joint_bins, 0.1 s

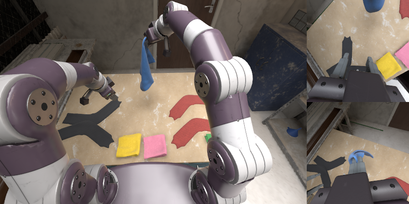R joints -16 15 24 51 18 48 -26, 614 21 1276, 57 40 -71, 57 -82 0, 3. L joints 6 -7 24 111 12 29 -64, 447 206 1109, 41 -6 -91, -70 -66 -27, 50. Torso joints 724. Base. Head 0 52. Camera 17 1 1593, 62 0 -79, 0 -100 0

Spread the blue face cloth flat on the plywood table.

128 128 128 128 128 129 123 1 129 128 129 128 132 128 124 136 128 128 128 128 128 128
